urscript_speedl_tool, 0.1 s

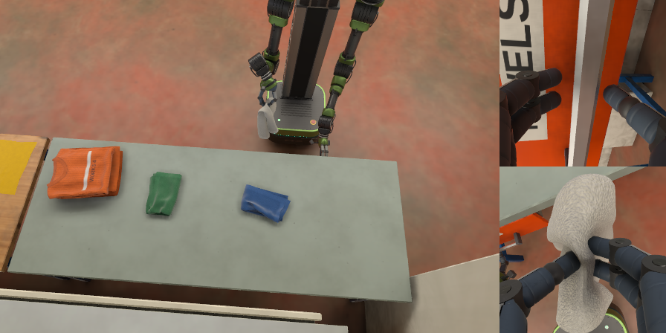R 119 1598 1077, -4 84 -54, -94 14 30, 5, tips 0 -10 142, 12 12 146, -12 12 146. L 478 1921 892, -5 17 -98, 1 99 17, 37, tips 0 27 145, 12 -27 147, -12 -27 147. Base. Camera 2599, 1 91 40, 100 -2 0

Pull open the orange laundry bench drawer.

speedl(in_tool([0.000, 0.000, 0.000, 0.00, 0.00, 0.00]), a=5) # right
rq_move(254) # right
set_thumb([0.000, 0.000, 0.000]) # right
set_index([0.000, 0.000, 0.000]) # right
set_middle([0.000, 0.000, 0.000]) # right
speedl(in_tool([0.000, 0.000, 0.000, 0.00, 0.00, 0.00]), a=5) # left
rq_move(196) # left
set_thumb([0.000, -0.055, -0.010]) # left
set_index([0.000, 0.062, -0.010]) # left
set_middle([0.000, 0.045, -0.010]) # left
set_base([0.000, 0.000, 0.00])
